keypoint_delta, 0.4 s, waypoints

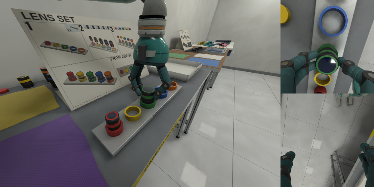R 382 -45 98, 0 100 0, -94 0 34, 126, tips 0 -75 146, 12 74 147, -12 74 147. L 25 151 248, 0 100 1, 83 0 -56, 36, tips 0 27 145, 12 -26 147, -12 -25 146. Base. Head 20 32. Camera 209, 0 53 85, 100 0 0

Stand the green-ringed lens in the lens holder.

R500499500500500500500500500 L500498499517500489483500512t500511501i500488500m500488501 E499500
